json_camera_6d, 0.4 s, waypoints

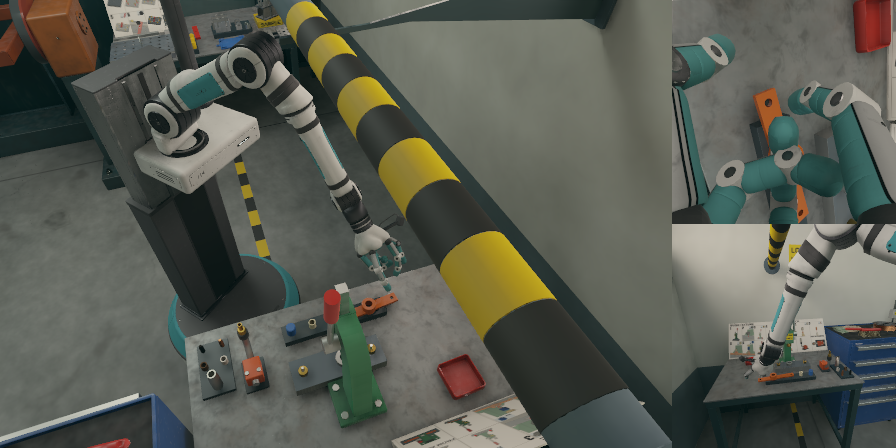R 151 138 1174, 49 85 20, -65 51 -55, 91, tips 0 -65 147, 18 -6 147, 47 64 147, 9 -13 115, 21 7 89. Base. Camera 1065, -3 -68 -73
{"arm": {"position": [0.151, 0.138, 1.174], "rotation": [0.575, -0.138, -0.806, -0.655, 0.513, -0.555], "gripper": 0.091, "thumb": [0.000, -0.065, 0.147], "index": [0.018, -0.006, 0.147], "middle": [0.047, 0.064, 0.147], "ring": [0.009, -0.013, 0.115], "little": [0.021, 0.007, 0.089]}, "base": [0.000, 0.000, 0.000]}

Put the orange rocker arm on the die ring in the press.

{"arm": {"position": [0.091, 0.160, 1.173], "rotation": [0.077, -0.009, -0.997, -0.941, 0.329, -0.075], "gripper": 0.093, "thumb": [0.000, -0.065, 0.146], "index": [0.018, -0.006, 0.147], "middle": [0.046, 0.064, 0.147], "ring": [0.011, -0.016, 0.109], "little": [0.020, 0.007, 0.093]}, "base": [0.000, 0.000, 0.000]}
